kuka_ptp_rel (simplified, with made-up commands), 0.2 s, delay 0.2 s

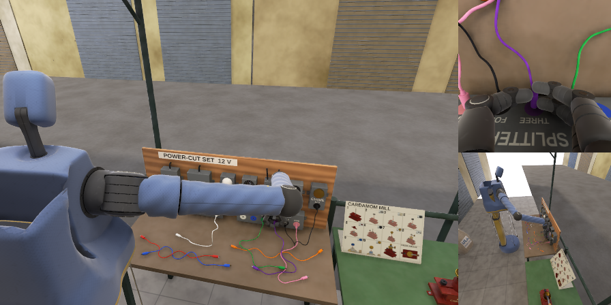R joints 53 70 -74 75 -61 -8 10, 708 -753 50, 14 -2 -99, 16 99 0, 2, tips 0 -15 159, 15 5 161, -15 15 160. Torso joints 911. Base. Camera -593 -644 1197, 88 11 -46, 11 -99 -1

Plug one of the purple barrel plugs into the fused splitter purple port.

PTP_REL {A1 0.32, A2 -0.59, A3 0.03, A4 -1.04, A5 -0.25, A6 0.10, A7 -0.46}
GRIP(0.0)
